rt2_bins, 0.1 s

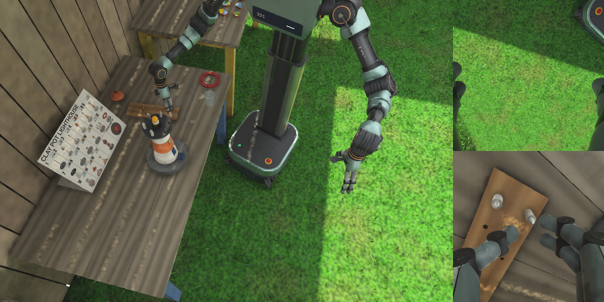R 442 -419 85, 10 16 -98, 52 83 19, 22, tips 0 -20 146, 12 19 147, -12 20 147. L 466 511 339, 1 -1 -100, -83 -56 0, 126, tips 0 79 143, 12 -78 144, -12 -78 144. Base. Camera 1168 414 1444, -42 -26 -87, -54 84 0

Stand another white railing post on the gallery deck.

0 128 128 127 128 128 128 210 128 128 128 128 128 128 128 128 128 128 128 128 128 128 128 0 128 128 128 128 128 128 128 128 128 128 128 128
